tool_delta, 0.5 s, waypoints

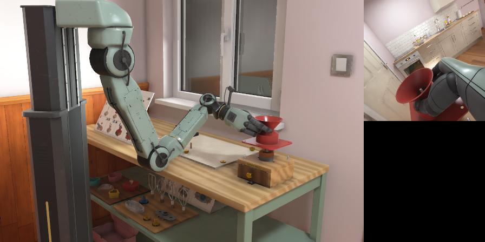R 334 364 1416, 91 42 2, 3 -1 -100, 27, tips 19 25 148, 19 87 150, 8 54 76, -14 52 67. Base. Camera 573, 0 23 97, 100 0 0

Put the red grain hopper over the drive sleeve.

R459500518500500500485t504528493i504472492m500500500r500500500
